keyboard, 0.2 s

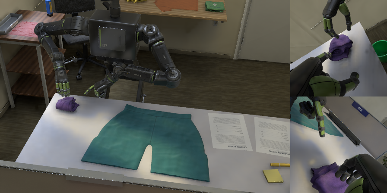R -420 1220 1653, 10 96 -25, 32 -27 -91, 42, tips 15 18 124, 21 75 125, 4 75 125, -13 76 122, -28 77 110. L -210 1206 1603, -2 100 -2, 99 3 14, 19, tips 59 -51 111, 26 -138 103, 6 -33 82, -8 -30 78, -19 -32 72. Base. Camera 2027, 2 60 80, 100 -4 0

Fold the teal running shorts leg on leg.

R> a1 r10 s5 k1 q1 x1
